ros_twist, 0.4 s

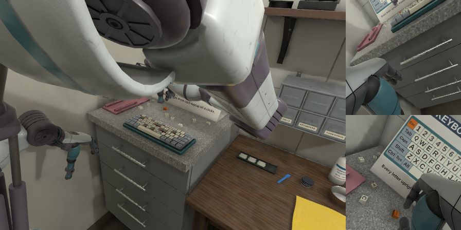R 692 25 921, -2 -1 -100, 99 -16 -2, 9, tips 24 37 133, 26 79 136, 9 54 92. L 293 200 783, 2 2 -100, -100 1 -2, 119, tips 22 14 152, 30 -130 154, 6 -130 154. Base. Camera -162 -305 1332, 84 28 -47, 35 -93 7

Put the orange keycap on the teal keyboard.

right_twist: {linear: {x: 0.040, y: -0.001, z: -0.014}, angular: {x: 0.00, y: -0.02, z: 0.04}}
right_gripper: {position: 0.009}
right_thumb: {thumb_x: 0.000, thumb_y: 0.000, thumb_z: 0.000}
right_index: {index_x: 0.000, index_y: 0.000, index_z: 0.000}
right_middle: {middle_x: 0.000, middle_y: 0.000, middle_z: 0.000}
left_twist: {linear: {x: 0.000, y: 0.000, z: 0.000}, angular: {x: 0.00, y: 0.00, z: 0.00}}
left_gripper: {position: 0.119}
left_thumb: {thumb_x: 0.000, thumb_y: 0.000, thumb_z: 0.000}
left_index: {index_x: 0.000, index_y: 0.000, index_z: 0.000}
left_middle: {middle_x: 0.000, middle_y: 0.000, middle_z: 0.000}
cmd_vel: {linear: {x: 0.000, y: 0.000}, angular: {z: 0.000}}
